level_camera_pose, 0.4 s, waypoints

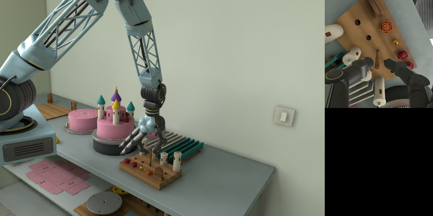R -19 535 1091, 0 100 8, -97 2 -25, 21, tips 0 -23 176, 30 125 157, 0 21 178, -30 125 157. Base. Camera 658, 2 29 96, 100 -6 0
R495634523500600508403502475021t500500500i500500500m500500500r500500500 B500500500

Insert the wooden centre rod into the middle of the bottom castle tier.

R495634523500600508403502475011t500506500m500495500
